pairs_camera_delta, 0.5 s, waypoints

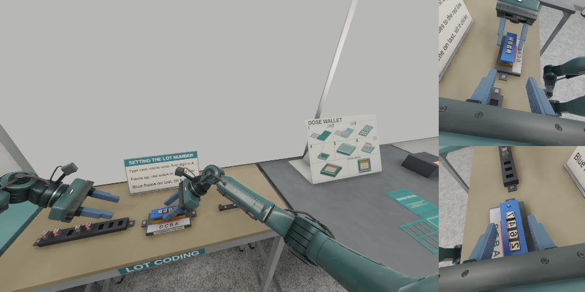R -182 223 555, -79 61 13, -23 -48 85, 52. L -327 185 479, 80 40 44, 23 48 -85, 50. Base. Camera 520, 0 -87 -49

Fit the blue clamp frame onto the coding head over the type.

R: position x=+42 y=-50 z=-29 rotation rx=+0.1 ry=+0.0 rz=+0.1 grip=+15 | L: position x=+0 y=+0 z=+0 rotation rx=-0.1 ry=+0.1 rz=+0.1
